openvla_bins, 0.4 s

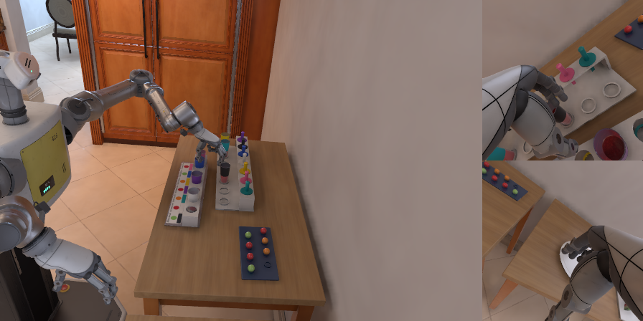R -354 288 778, -10 85 52, 99 11 0, 104, tips 9 -10 133, 25 112 135, 7 113 135, -11 113 131. L -134 3 1450, -10 85 51, -99 -8 -7, 64, tips 12 -11 134, 26 -91 136, 7 -91 135, -11 -43 71. Base. Camera 908, 10 -85 -52

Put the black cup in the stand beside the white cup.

128 128 128 128 128 128 255 128 128 128 128 128 128 128 128 128 128 128 128 171 123 164 129 125 126 160 128 128 128 128 128 128 128 128 128 128 128 128 128 128 128
